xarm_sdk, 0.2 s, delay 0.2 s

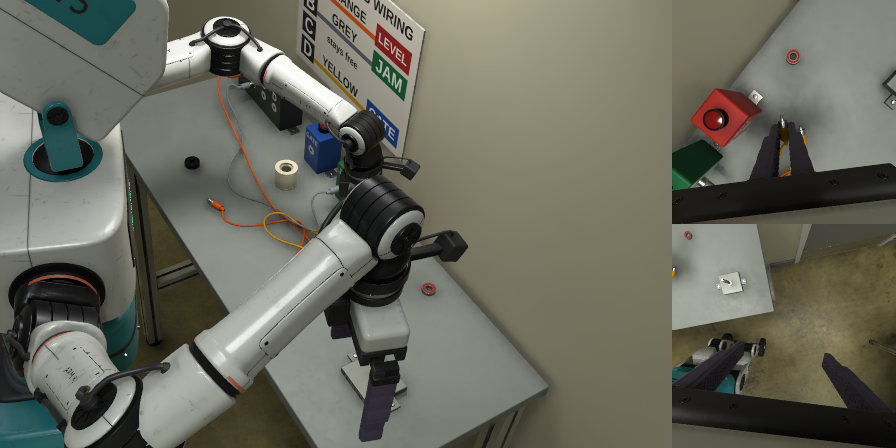R 384 -385 1272, 0 0 -100, 0 -100 0, 128. L 569 129 931, 13 -5 -99, -37 -93 0, 14. Base. Camera 181 -892 2062, 21 67 -71, 97 -22 8
right.set_servo_cartesian([384.1, -385.4, 1272.3, -179.9, 0.0, 0.0])
right.set_gripper_position(850)
left.set_servo_cartesian([568.8, 129.4, 930.6, -180.0, -8.2, -21.9])
left.set_gripper_position(90)
base.move(0.0, 0.0, 0.0)

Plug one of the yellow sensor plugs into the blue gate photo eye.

right.set_servo_cartesian([383.5, -385.5, 1272.5, -179.9, -0.1, 0.0])
left.set_servo_cartesian([530.5, 160.7, 983.8, -181.3, -7.9, -14.5])
left.set_gripper_position(0)
